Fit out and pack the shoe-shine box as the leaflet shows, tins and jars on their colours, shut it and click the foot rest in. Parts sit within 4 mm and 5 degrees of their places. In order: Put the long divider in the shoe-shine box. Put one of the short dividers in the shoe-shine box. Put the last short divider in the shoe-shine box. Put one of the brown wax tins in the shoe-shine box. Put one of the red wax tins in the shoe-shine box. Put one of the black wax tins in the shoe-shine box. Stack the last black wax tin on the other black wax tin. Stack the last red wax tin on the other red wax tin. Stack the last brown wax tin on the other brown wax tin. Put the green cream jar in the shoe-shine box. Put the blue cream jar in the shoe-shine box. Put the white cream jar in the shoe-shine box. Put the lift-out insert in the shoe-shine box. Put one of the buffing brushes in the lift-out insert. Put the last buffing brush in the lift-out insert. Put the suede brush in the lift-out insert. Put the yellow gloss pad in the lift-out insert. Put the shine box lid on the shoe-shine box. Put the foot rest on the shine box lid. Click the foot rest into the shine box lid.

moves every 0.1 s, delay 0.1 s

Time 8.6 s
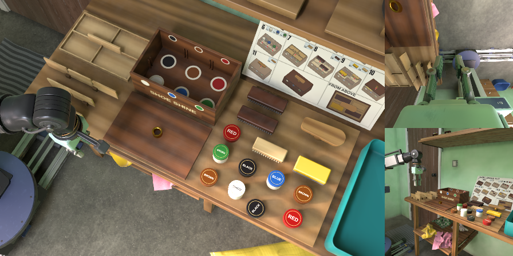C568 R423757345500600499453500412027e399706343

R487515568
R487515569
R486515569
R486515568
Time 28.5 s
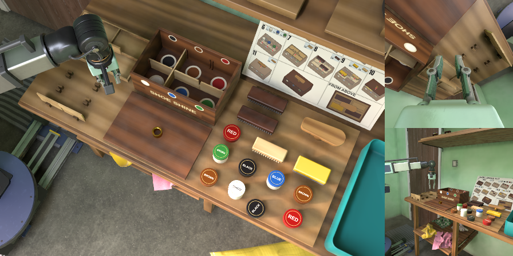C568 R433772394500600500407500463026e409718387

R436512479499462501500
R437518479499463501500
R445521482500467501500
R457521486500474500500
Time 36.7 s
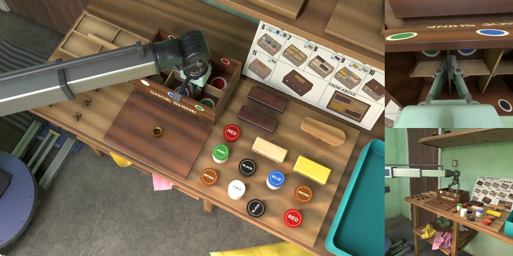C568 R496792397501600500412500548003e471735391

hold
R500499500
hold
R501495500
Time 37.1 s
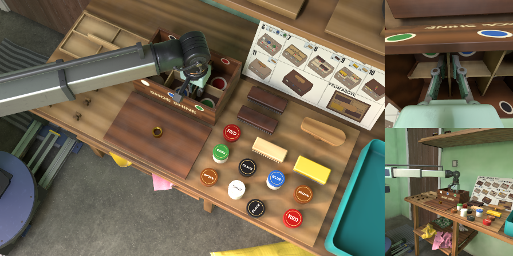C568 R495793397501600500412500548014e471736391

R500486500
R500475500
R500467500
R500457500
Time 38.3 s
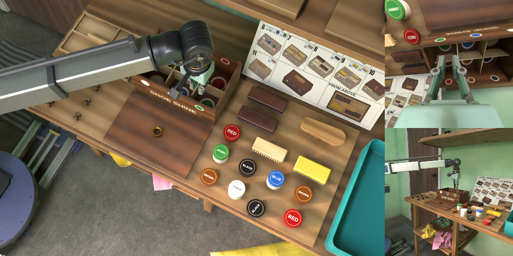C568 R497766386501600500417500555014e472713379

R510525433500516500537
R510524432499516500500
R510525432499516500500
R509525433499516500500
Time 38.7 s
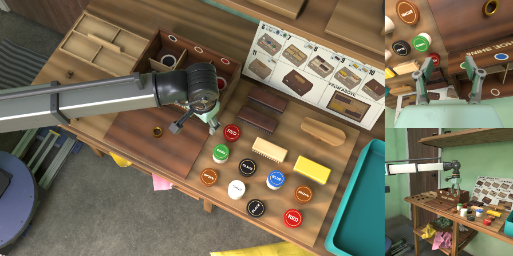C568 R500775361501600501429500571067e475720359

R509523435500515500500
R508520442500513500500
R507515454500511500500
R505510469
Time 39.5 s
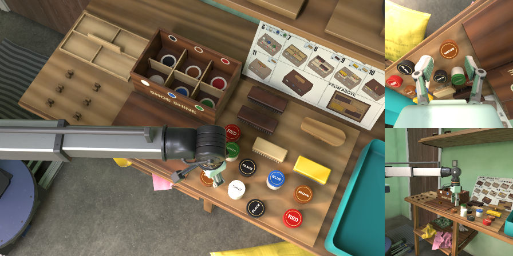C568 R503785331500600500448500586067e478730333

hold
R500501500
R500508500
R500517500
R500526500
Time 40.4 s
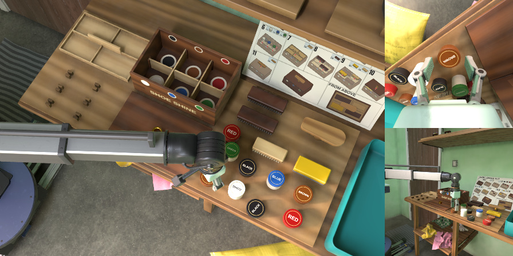C568 R503796331500600500448500586067e478738333

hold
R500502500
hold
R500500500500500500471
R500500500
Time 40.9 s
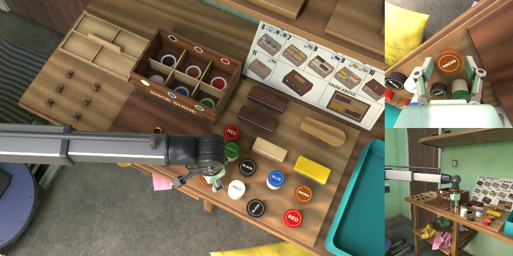C568 R503799331500600500448500586067e478742333

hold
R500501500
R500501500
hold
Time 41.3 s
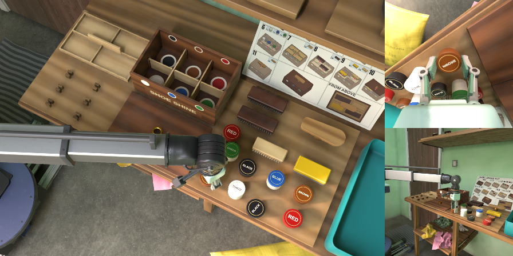C568 R503799331500600500448500586051e478742333

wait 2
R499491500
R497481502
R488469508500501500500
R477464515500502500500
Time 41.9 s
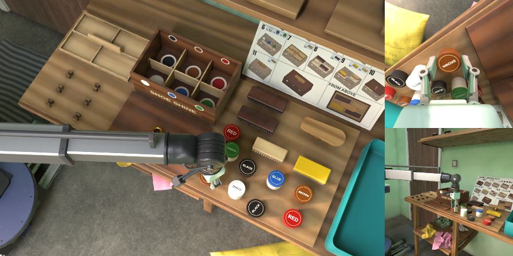C568 R503796331500600500448500586050e478740333

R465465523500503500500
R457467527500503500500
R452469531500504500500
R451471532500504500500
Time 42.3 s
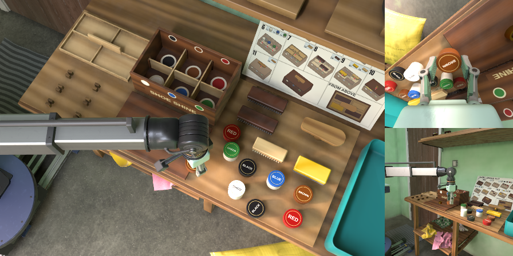C568 R493785338500600500451500587050e469730339

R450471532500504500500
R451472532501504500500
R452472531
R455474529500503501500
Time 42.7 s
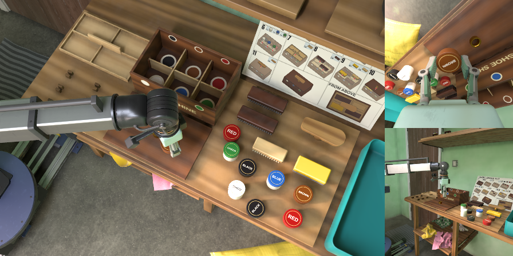C568 R475774350500600500455500590050e452721349

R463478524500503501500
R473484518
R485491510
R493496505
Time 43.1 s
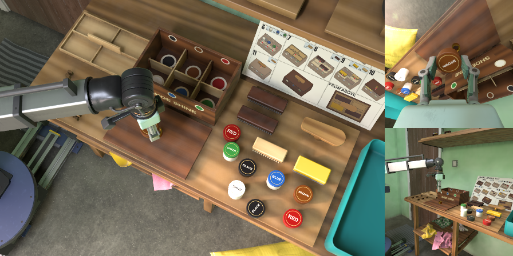C568 R463767358500600500458500591050e440715356

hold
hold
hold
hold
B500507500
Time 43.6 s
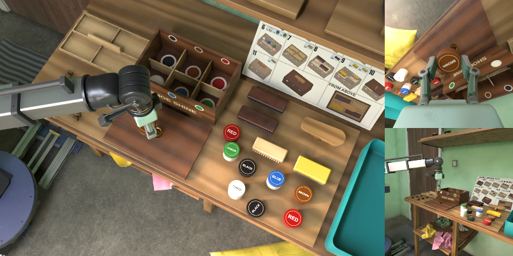C568 R462767359499600500458500591050e438714357

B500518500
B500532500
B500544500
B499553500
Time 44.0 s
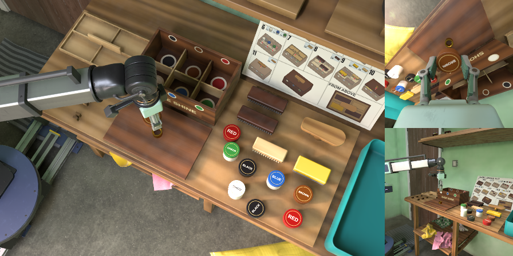C568 R467767367500600500458500591050e441714363

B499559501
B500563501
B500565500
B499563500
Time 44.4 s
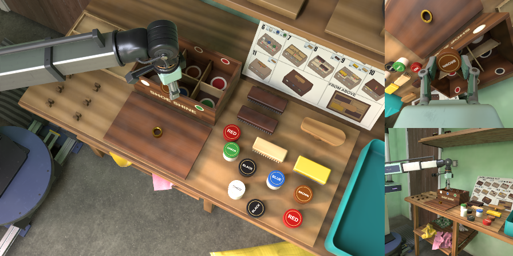C568 R479767390500600500458500591050e453714385

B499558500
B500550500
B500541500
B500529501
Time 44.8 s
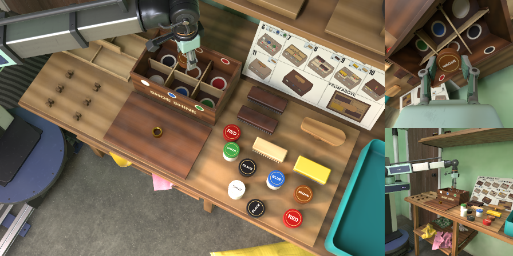C568 R491767411499600500458500591050e465714407

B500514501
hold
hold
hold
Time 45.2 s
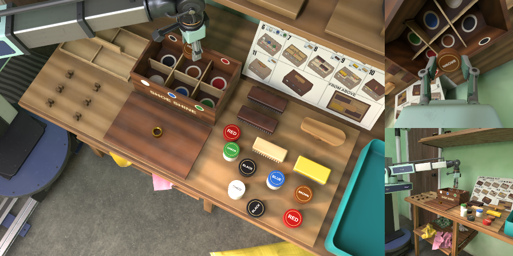C568 R493767416499600500458500591050e469714415

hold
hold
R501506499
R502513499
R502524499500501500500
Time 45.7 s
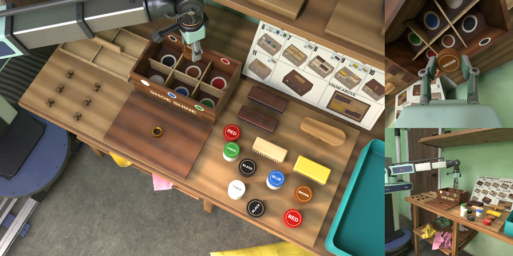C568 R493767416500600500458500591050e469714414

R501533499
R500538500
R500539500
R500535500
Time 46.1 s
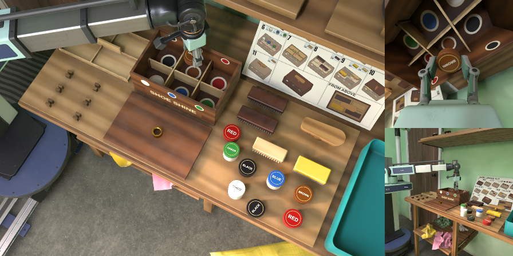C568 R494775416499600500459500591050e469722414

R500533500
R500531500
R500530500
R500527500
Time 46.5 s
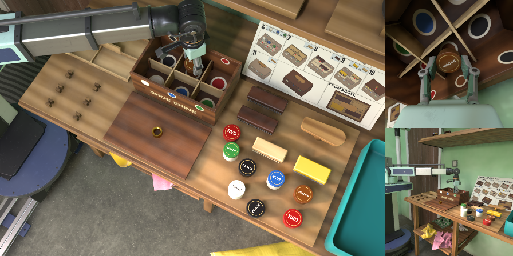C568 R494788416499600500459500591050e469732414

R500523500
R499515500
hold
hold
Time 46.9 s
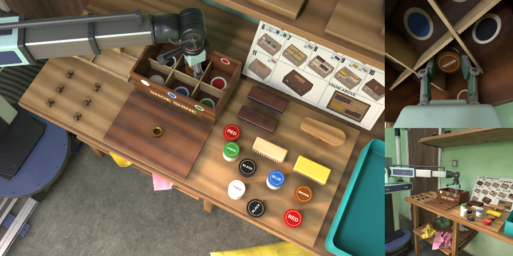C568 R494797416499600500459500591050e469739414

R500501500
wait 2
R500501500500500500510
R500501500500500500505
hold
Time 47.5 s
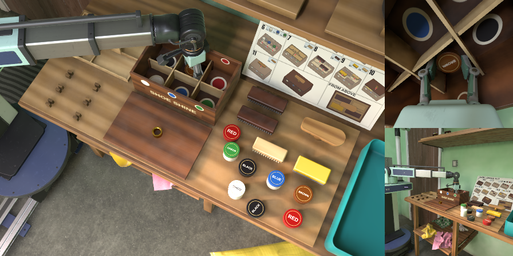C568 R493797416500600500459500591050e469740414

hold
R500494500
R500485500
R500471500
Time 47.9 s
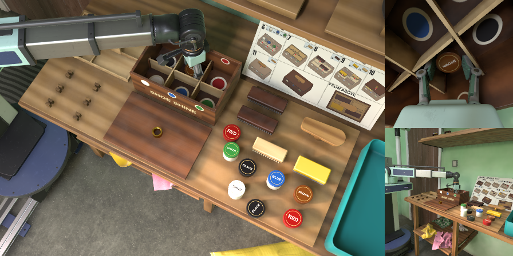C568 R493796416500600500459500591056e469740414

R500457500
R500446500
R501439499
R504442493500498500500
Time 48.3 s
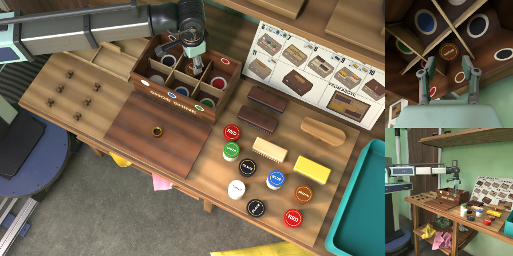C568 R493782416500600500459500591056e469729414

R510451482500496500500
R518464468500493500505
R526475454500490500500
R531482445500488500500
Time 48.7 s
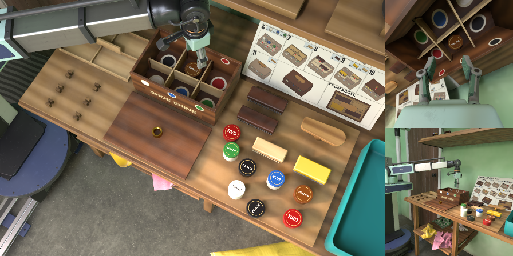C568 R496767411500600500455500589056e471714410

R533485440500488500500
R534486439500488500500
R534486438500487500500
R534490439500487500500
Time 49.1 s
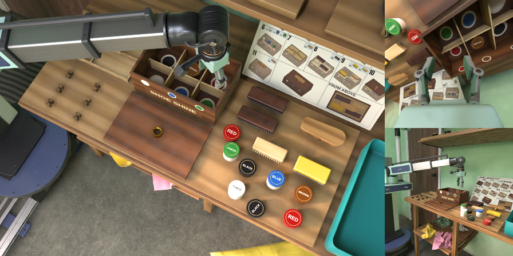C568 R507761389500600500442500581061e482709393

R534496439499487500500
R530511446499489500500
R524531456499491500500
R516548470500494500500
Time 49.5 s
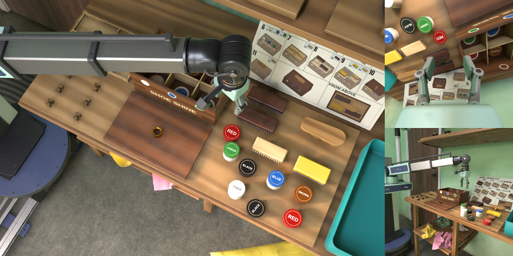C568 R518761370500600500431500572061e493707375

R509559484
R503557493
R500547498
R500532500
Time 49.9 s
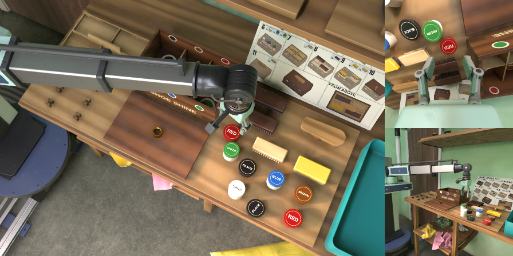C568 R521779364499600500428499569061e497722368

hold
hold
R500501500
hold
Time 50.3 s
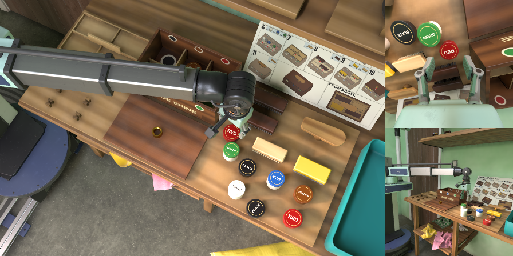C568 R521785364500600500428500570061e496729368

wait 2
R499505500
R499511500
R499517500
R500521500
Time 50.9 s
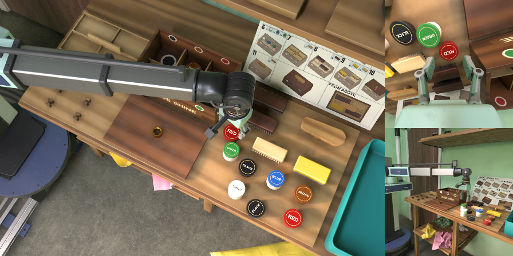C568 R520787364500600500428500570061e496731368

R500523500
R500523500
R500522500
R500520500
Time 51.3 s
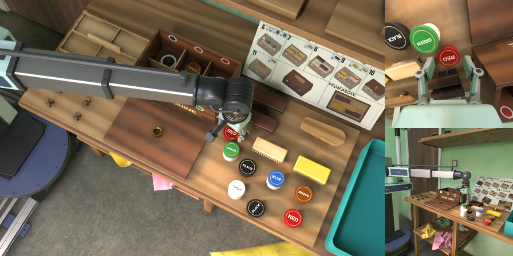C568 R520794364499600500428500570061e496737368

R500514500
hold
R500502500
hold
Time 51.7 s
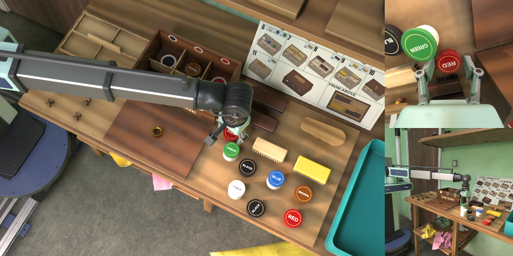C568 R520799364500600500428500570061e496742368

R500500500499500499476
R500500500
hold
R500501500500500500500
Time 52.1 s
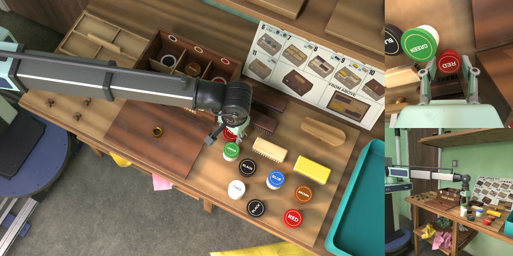C568 R520799364500600499428501570051e496742368

hold
hold
R500491500
R500479500
R500461500
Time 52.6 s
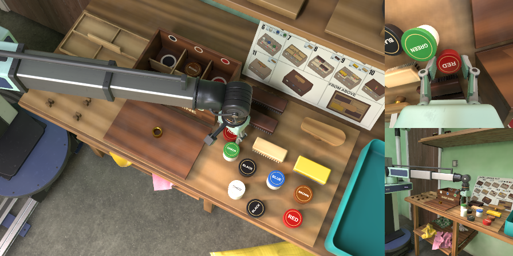C568 R521798364500600500428500570051e496741368

R500449500
R500442500
R500440502
R498444511500503500500
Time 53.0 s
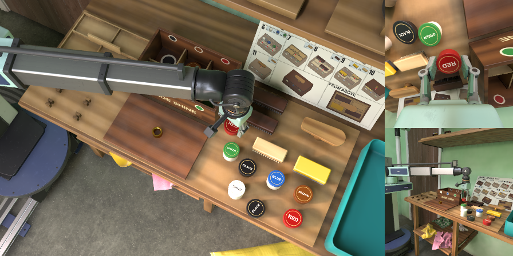C568 R521784364500600499428501570051e496728369

R495452522500507500500
R491467539500512501500
R488482552500516500500
R486494562500519500500
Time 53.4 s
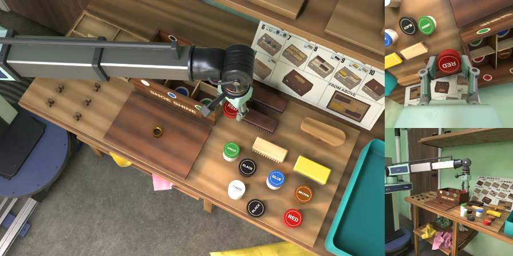C568 R519766372500600499435500576051e495714374

R485500565500520500500
R485504564500520500500
R486507560501518500500
R489509549501515500500
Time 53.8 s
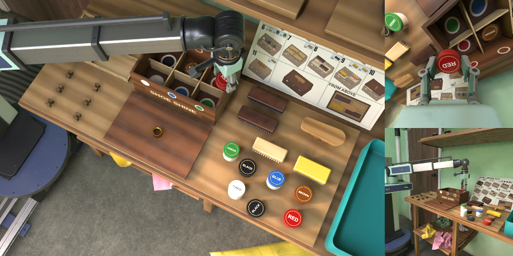C568 R515766393500600499453501588051e490713393

R492509535501511500500
R496507520
hold
R499502503500501500500
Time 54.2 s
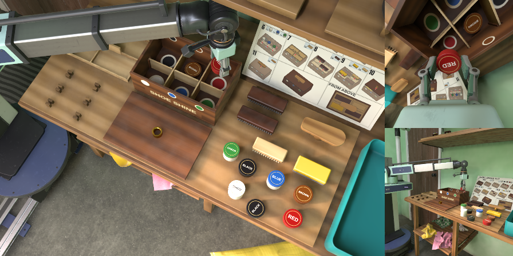C568 R512769405500600500464500593051e488715404

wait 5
R500499499
hold
hold
R500508499
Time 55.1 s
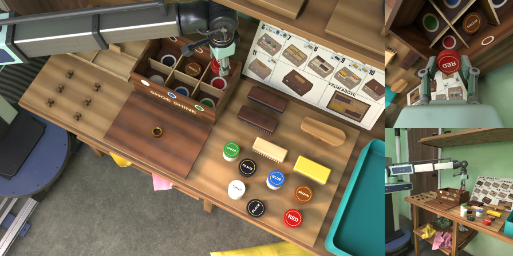C568 R512769405500600500465500594051e487716405

R500517499501500500500
R500530500
R500538500
R500540500500500500500
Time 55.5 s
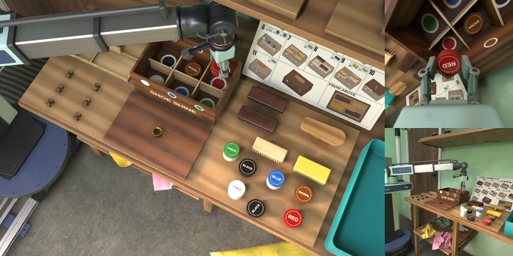C568 R512774405500600500465500594051e487720404

R500538500
R500535500
R499534500
R500531500
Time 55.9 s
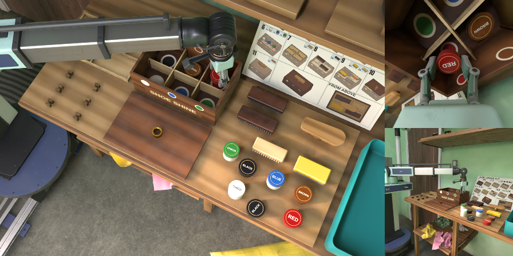C568 R512787405500600500465500594051e487731404

R500527500
R500518500
hold
hold
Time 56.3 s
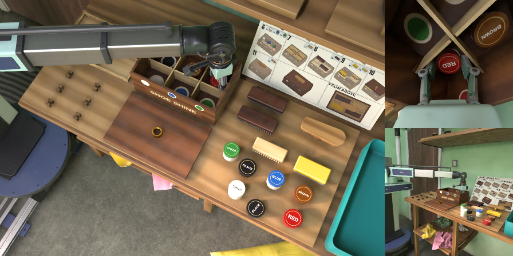C568 R512797405500600500465500594051e487739404

hold
R500501500500500500510
R500501500500500500505
hold
hold
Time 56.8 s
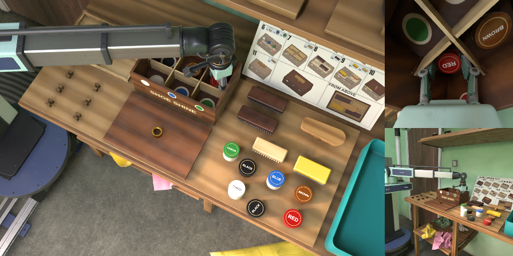C568 R512797405500600500465500594051e487740405

R500498500
R500490500
R500479500
R500463500
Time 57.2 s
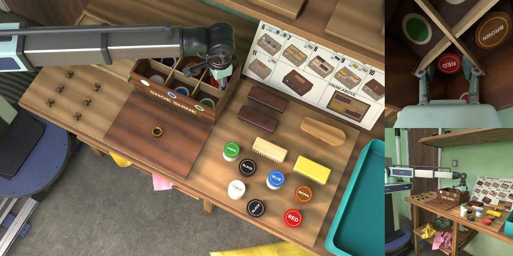C568 R512797405500600500465500594056e487739405

R500451500
R500441500
R500438499
R501442496500498501500
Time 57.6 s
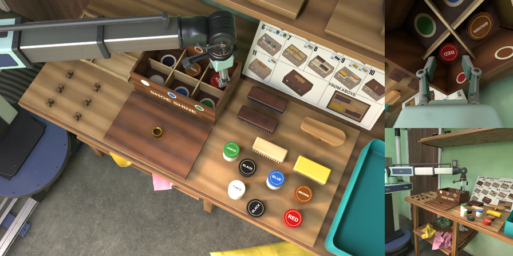C568 R512782405500600500465500594056e487727405

R503452490500495501500
R507471476500488500500
R512490462500480500510
R516505449500473500500
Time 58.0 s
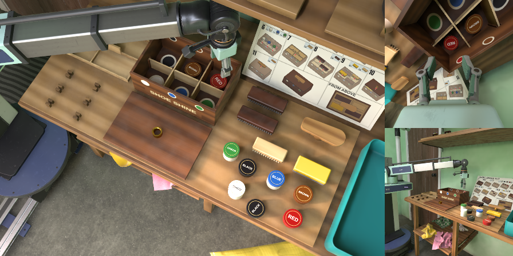C568 R513766403500600500462500592056e488712402

R518513440500469500500
R519516436500467500500
R520517434500466500500
R520518434500465500500
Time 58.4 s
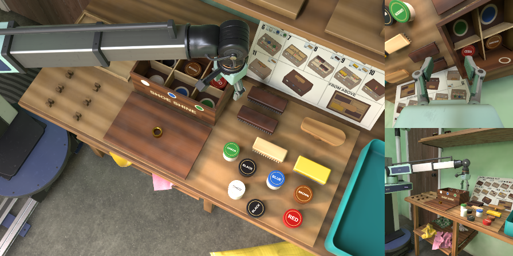C568 R518768383500600500432500574066e493714385

R520519434500465500500
R519518434500465500500
R519519434500466500500
R519523437500467499500
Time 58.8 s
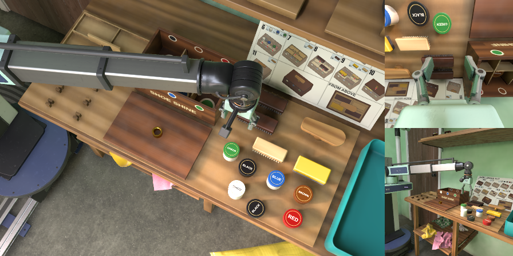C568 R524774361499600501409499541066e500719366

R517526442500470499500
R514525454499476500500
R510521467499483500500
R505513481499490500500
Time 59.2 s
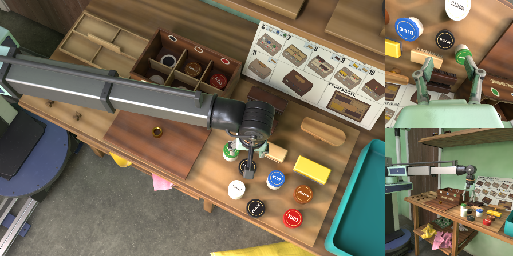C568 R529782341500600501400500507066e506726348

R502506492
hold
hold
hold
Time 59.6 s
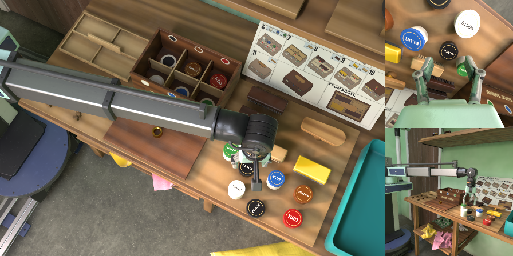C568 R531785337500600500400500498066e507729344

hold
R500508500
R500517500
R500527500
R500531501
